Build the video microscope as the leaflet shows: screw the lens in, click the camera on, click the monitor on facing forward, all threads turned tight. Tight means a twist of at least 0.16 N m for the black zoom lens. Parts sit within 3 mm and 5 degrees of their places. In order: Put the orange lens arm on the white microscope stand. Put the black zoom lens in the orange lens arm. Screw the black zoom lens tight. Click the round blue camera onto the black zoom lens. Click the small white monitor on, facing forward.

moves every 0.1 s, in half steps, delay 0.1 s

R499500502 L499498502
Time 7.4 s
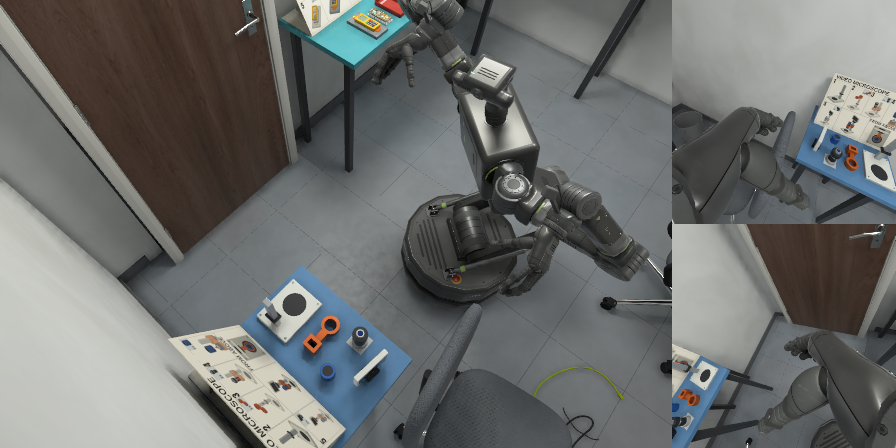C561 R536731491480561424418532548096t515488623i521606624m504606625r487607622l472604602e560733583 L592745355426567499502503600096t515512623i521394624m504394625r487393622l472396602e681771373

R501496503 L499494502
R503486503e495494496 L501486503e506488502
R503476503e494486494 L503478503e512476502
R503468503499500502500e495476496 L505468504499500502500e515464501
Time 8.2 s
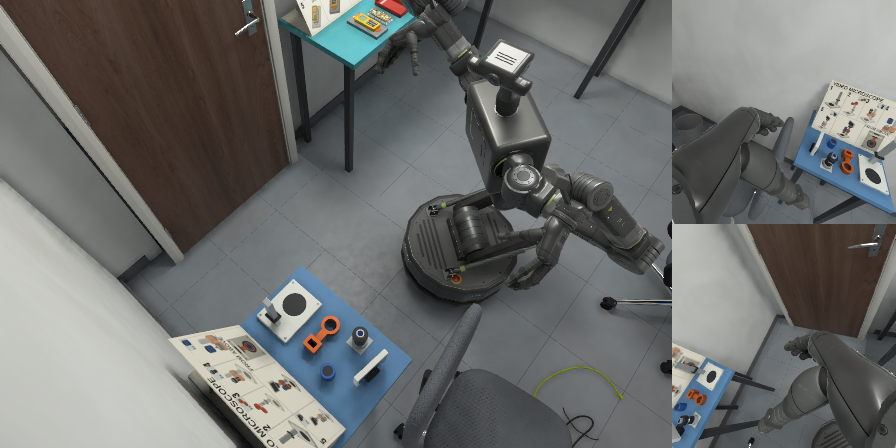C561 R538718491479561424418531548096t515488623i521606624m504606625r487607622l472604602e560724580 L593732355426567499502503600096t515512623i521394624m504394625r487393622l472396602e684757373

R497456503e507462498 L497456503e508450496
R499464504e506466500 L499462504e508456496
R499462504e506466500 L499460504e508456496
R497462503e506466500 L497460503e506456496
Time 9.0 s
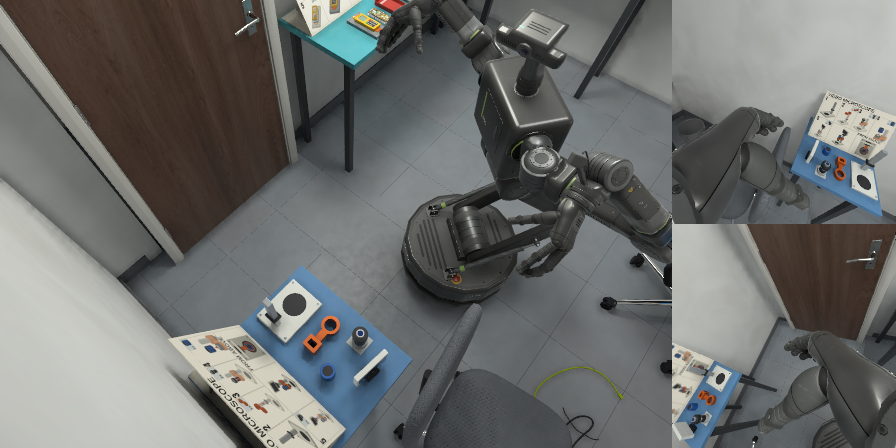C561 R538700491479561424418531548096t515488623i521606624m504606625r487607622l472604602e562708580 L593715355426567499502503600096t515512623i521394624m504394625r487393622l472396602e687737371

R495460502e506462500 L495458502e504452495
R495462502e506462500 L495458502e505454498
R495464502e504464499 L497462503e503456497
R495460502e503462499 L497460503e503456497
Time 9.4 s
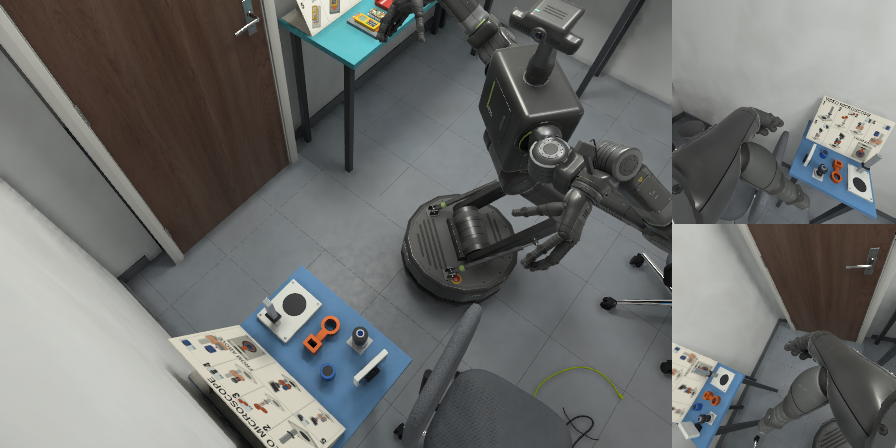C561 R538692491479561424418531548096t515488623i521606624m504606625r487607622l472604602e564700580 L593706355425567499502503600096t515512623i521394624m504394625r487393622l472396602e688727370

R495456502e503460497 L495454502e501450496
R495458502e503462497 L495454502e501450496
R495460502e503462499 L495458502e501454498
R494460504e501462498 L495458502e501454498
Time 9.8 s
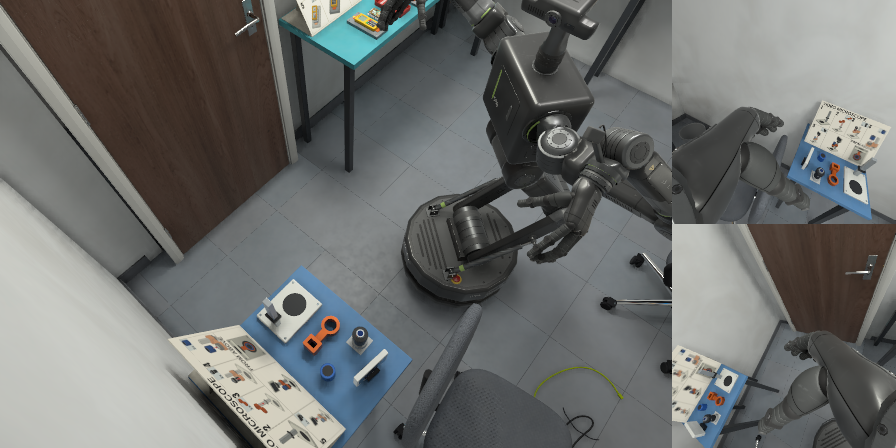C561 R537683491479561424418531548096t515488623i521606624m504606625r487607622l472604602e564691579 L593697355426567499502503600096t515512623i521394624m504394625r487393622l472396602e688716369

R492460504e501462498 L495458502e501454498
R495460502e501462498 L495458502501500498500e501452498
R495460502501500498500e499462496 L495458502e501454498
R495460502e498464495 L495458502e501456498
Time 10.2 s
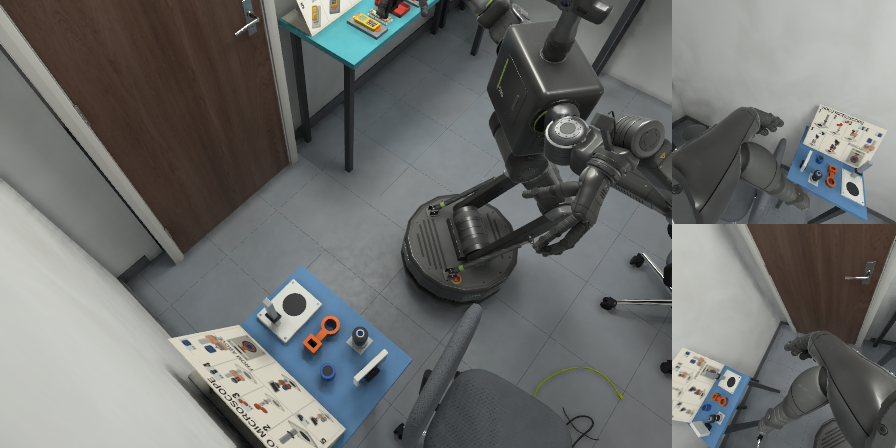C561 R537674491479562424418532548096t515488623i521606624m504606625r487607622l472604602e564683579 L593688355426567499502503600096t515512623i521394624m504394625r487393622l472396602e689706369

R495464502e496466499 L495462502e503460499
R495474502e495472502 L495470502e506464502
R495484502e496484501 L497480503e506476502
Re496494499 L497490503
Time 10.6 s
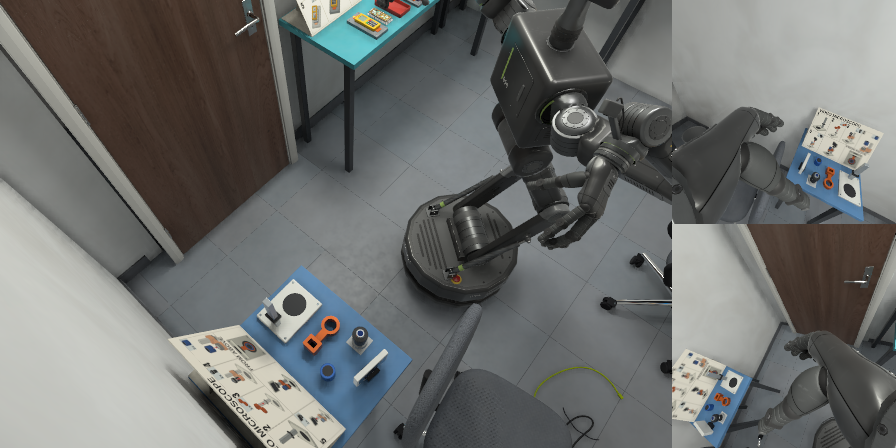C561 R536668491480562424418532548096t515488623i521606624m504606625r487607622l472604602e563677578 L592682355426567499502503600096t515512623i521394624m504394625r487393622l472396602e689699369

hold
hold
hold
hold
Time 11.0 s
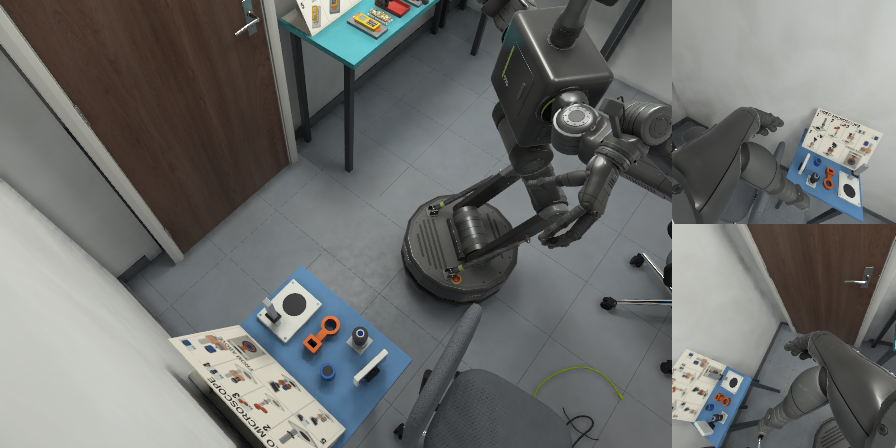C561 R536668491480562424418532548096t515488623i521606624m504606625r487607622l472604602e563677578 L592682355426567499502503600096t515512623i521394624m504394625r487393622l472396602e689699369

hold
B503499502
R497498503 B509497506
B517495510
B525493514
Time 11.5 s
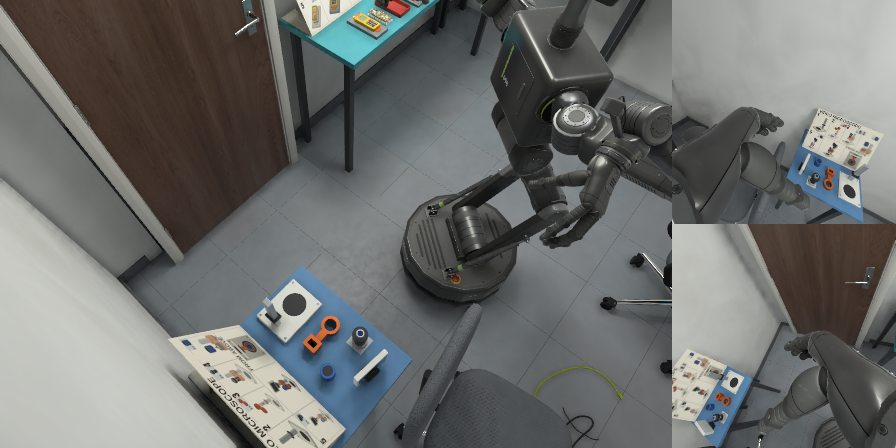C561 R535667490480562424417531547096t515488623i521606624m504606625r487607622l472604602e558677578 L592682355426567498500503600096t515512623i521394624m504394625r487393622l472396602e687698370

B532490519
B539488524
B545487527
B550486530
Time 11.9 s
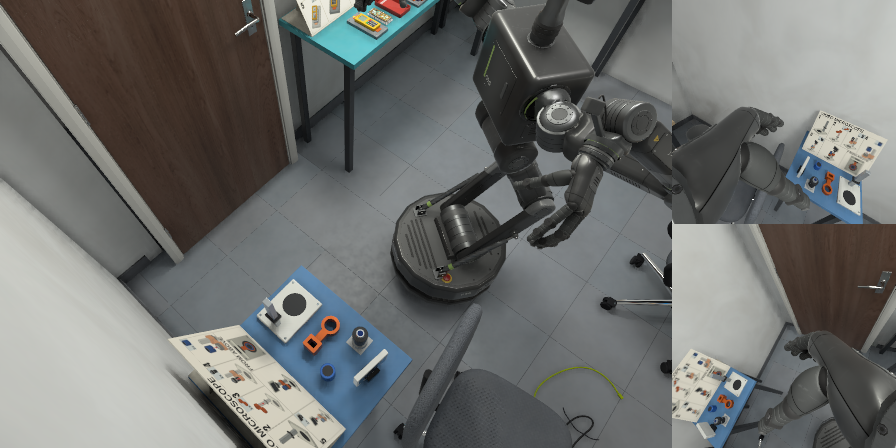C561 R518668486485562423415532542096t515488623i521606624m504606625r487607622l472604602e535678574 L584682354426567494494503600096t515512623i521394624m504394625r487393622l472396602e678698376

B555484534
B559483536
B563482538
B566481539
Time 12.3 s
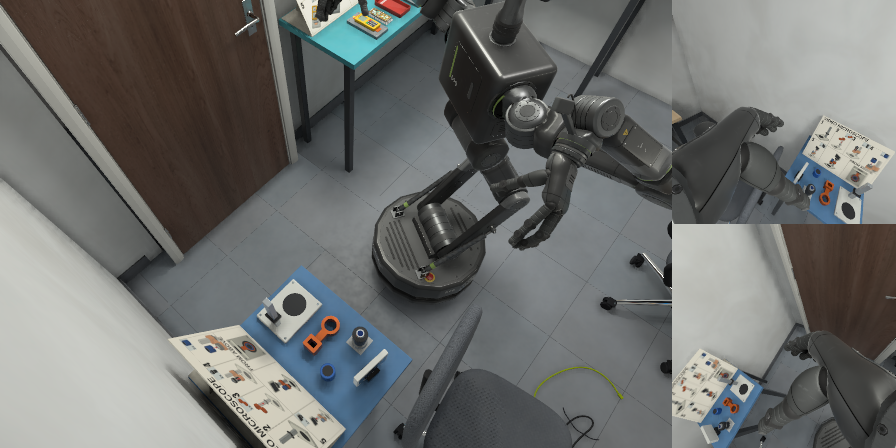C561 R494668477493562421411532532096t515488623i521606624m504606625r487607622l472604602e499677566 L573682353427567486484503599096t515512623i521394624m504394625r487393622l472396602e664698385

B566481540
B567482540
B567482541
B566481540
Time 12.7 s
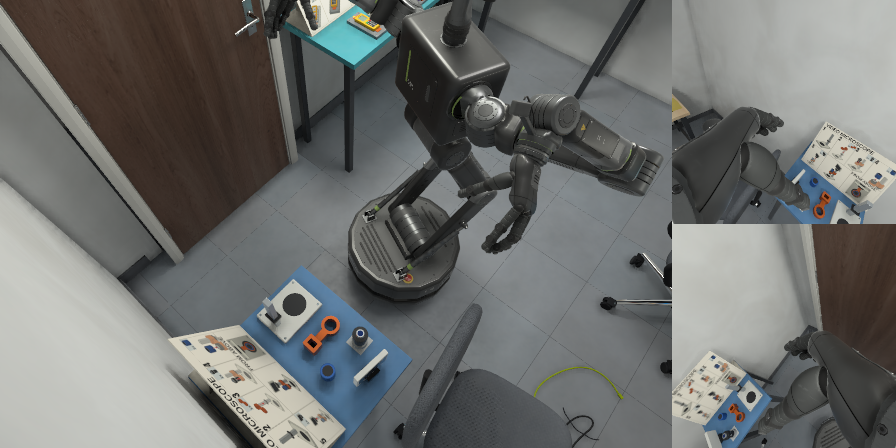C561 R465668463503561421408532521096t515488623i521606624m504606625r487607622l472604602e461677551 L559682349430567477472503596096t515512623i521394624m504394625r487393622l472396602e646699392

B564482539
B561483537
B556484534
B552485531
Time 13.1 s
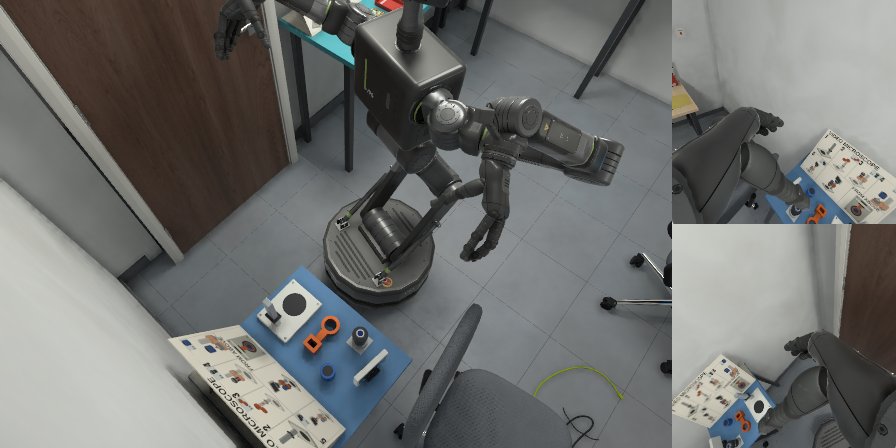C561 R441668446513562422406532510096t515488623i521606624m504606625r487607622l472604602e427677534 L547682344433567469461503592096t515512623i521394624m504394625r487393622l472396602e629699397

B547486528
B541488525
B535490521
B527492517
